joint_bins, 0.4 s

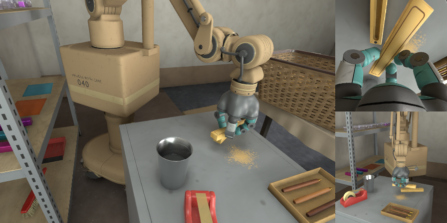R joints -70 67 133 0 90 13, 266 637 68, 0 0 -100, 55 84 0, 24, tips 0 -32 120, 15 9 114, -15 9 114. Torso joints 75. Camera 740 648 366, -79 -36 -49, -43 90 4

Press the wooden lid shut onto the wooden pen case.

113 123 140 128 127 95 17 128 128 128 126 128 126 130 128 126 128
